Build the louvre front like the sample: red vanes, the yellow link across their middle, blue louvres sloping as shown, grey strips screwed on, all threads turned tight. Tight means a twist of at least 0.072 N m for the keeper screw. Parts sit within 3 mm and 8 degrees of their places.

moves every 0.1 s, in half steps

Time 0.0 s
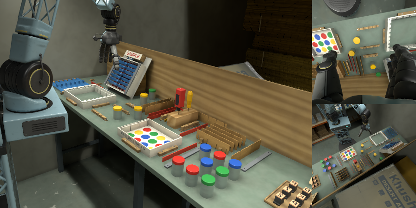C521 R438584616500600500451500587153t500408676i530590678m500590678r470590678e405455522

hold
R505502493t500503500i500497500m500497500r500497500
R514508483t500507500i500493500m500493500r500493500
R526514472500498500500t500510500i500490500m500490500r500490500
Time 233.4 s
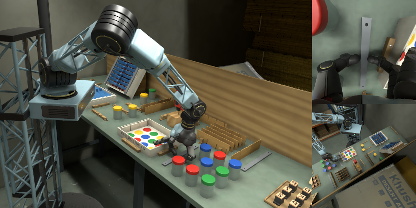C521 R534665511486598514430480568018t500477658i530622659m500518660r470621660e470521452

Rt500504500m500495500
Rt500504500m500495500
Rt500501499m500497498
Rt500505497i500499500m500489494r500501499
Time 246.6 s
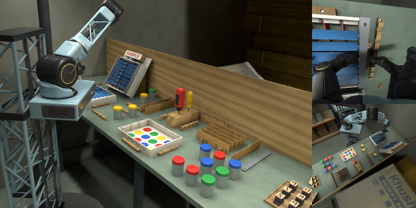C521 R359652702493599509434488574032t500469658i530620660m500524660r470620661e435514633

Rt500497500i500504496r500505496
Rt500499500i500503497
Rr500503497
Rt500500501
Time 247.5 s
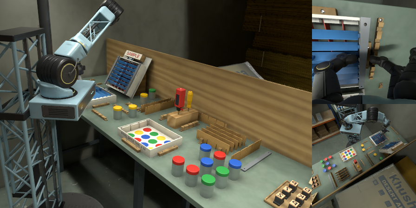C521 R359652702493599509434488575032t500470658i530624657m500524661r470624657e435514633

R500490500t500492501m500508500
R500478500t500488506m500511502
R500464498t500488511m500512508e511488487
R505444491t500490514m500512512
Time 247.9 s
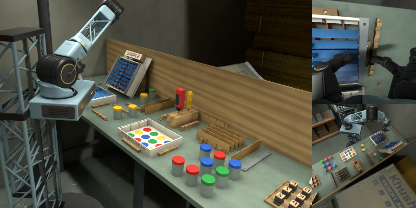C521 R359648702492599509434488574053t500459664i530624657m500535663r470624657e436512631

R516426480t500492512m500510513
R535434449500502500500t500496507
R564464410500504500500t500498503
R586490382498506500500t500501499e554436411
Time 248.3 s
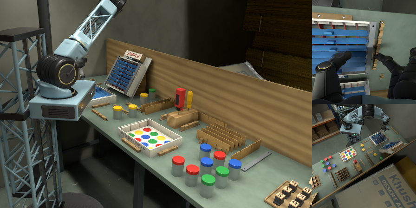C521 R367636691493599510435488575071t500451676i530624657m500546676r470624657e441500619

R595500373498506500500t500502498e553440403
R595502371498506500500e545440399
R593502373498504498500t500501499e537442398
R591502379498504498500e529448401
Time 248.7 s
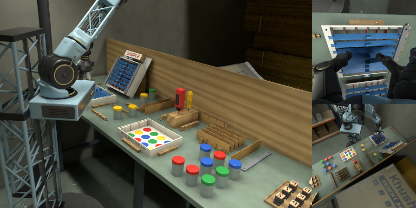C521 R387635664493599511438487578070t500453674i530624657m500545676r470624657e450486597

R590502389498506498500e525456403
R589500401498508500500e523464405
R595502417498508500500e504462413
R602502430498510498500e475454424
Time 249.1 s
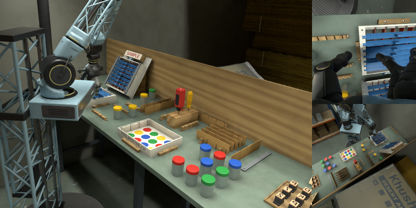C521 R406635643494599511443487581070t500453674i530624657m500545676r470624657e453476576

R611502436498512498500e456452434
R627500434498514498500e454456438
R640500431498516498500e463464443
R644498431498518496500e473474450
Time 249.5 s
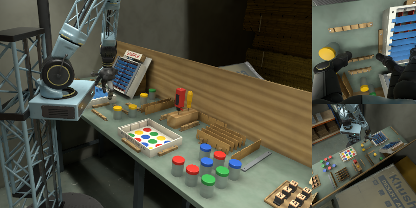C521 R433636629495599511451488586070t500453674i530624657m500545676r470624657e445467562

R642498427500518496500e482482457
R640500423500518496500e489486465
R631500414500518496500e487488469
R617500399500522496500e483488469
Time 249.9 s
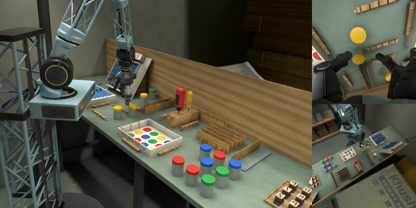C521 R462636613498599512463488592070t500453674i530624657m500545676r470624657e444465553

R606498384500526496500e481488470
R597498373502528496500e485490471
R589500375502526496500e492492475
R582500382500524496500e500498480
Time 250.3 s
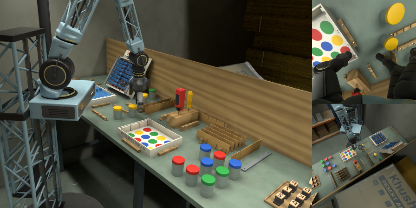C521 R483635587503599514481486597070t500453674i530624657m500545676r470624657e442463545

R578500390500524496500e510502473
R583500392500526496500
R590502389500526498500
R605502398502530498500
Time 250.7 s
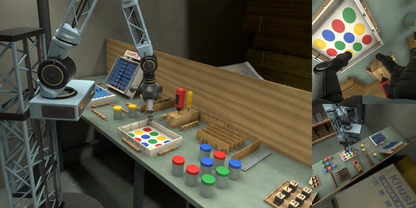C521 R501635564507599514499486599070t500453674i530624657m500545676r470624657e446464536

R622500410502536496500
R633500422502538496500
R640500431504538496500
R642500433506538495500
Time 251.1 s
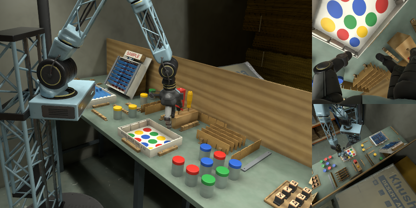C521 R529635546513598514526483595070t500453674i530624657m500545676r470624657e458470528

R642500433504540496500e562542492
R643500437504540496500e562544500
R645500441505540493500e564548498
R647500442507542493500
